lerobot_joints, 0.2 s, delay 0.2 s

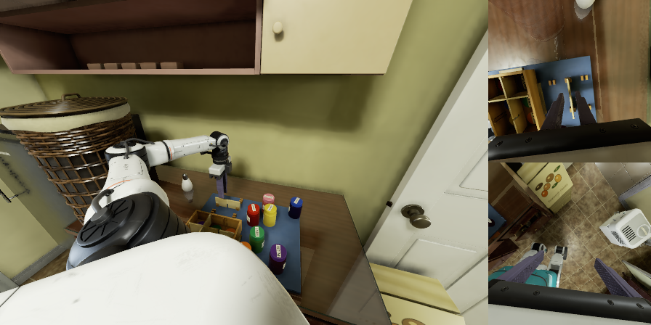R joints 151 52 -111 118 -45 99 -117, 303 -218 392, 0 0 -100, 0 -100 0, 128. L joints 110 105 -114 85 -95 85 -60, 267 661 95, -1 0 -100, 66 75 0, 28. Torso joints 361. Base. Head 65 29. Camera 108 82 582, 37 79 -48, 91 -42 0
{"right_j1.pos": 151.3, "right_j2.pos": 51.7, "right_j3.pos": -111.2, "right_j4.pos": 117.8, "right_j5.pos": -45.0, "right_j6.pos": 99.2, "right_j7.pos": -117.3, "right_grip.pos": 100, "left_j1.pos": 109.6, "left_j2.pos": 105.1, "left_j3.pos": -113.7, "left_j4.pos": 84.9, "left_j5.pos": -94.8, "left_j6.pos": 85.3, "left_j7.pos": -60.0, "left_grip.pos": 22, "t1.pos": 361.4, "forward.pos": 0.0, "left.pos": 0.0, "turn_left.pos": 0.0, "pan.pos": 65.2, "tilt.pos": 28.9}

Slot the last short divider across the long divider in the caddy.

{"right_j1.pos": 151.3, "right_j2.pos": 51.7, "right_j3.pos": -111.2, "right_j4.pos": 117.8, "right_j5.pos": -44.9, "right_j6.pos": 99.3, "right_j7.pos": -117.3, "right_grip.pos": 100, "left_j1.pos": 110.5, "left_j2.pos": 104.3, "left_j3.pos": -120.4, "left_j4.pos": 83.5, "left_j5.pos": -94.0, "left_j6.pos": 79.4, "left_j7.pos": -60.2, "left_grip.pos": 22, "t1.pos": 361.1, "forward.pos": -0.1, "left.pos": 0.0, "turn_left.pos": 0.0, "pan.pos": 65.0, "tilt.pos": 28.9}
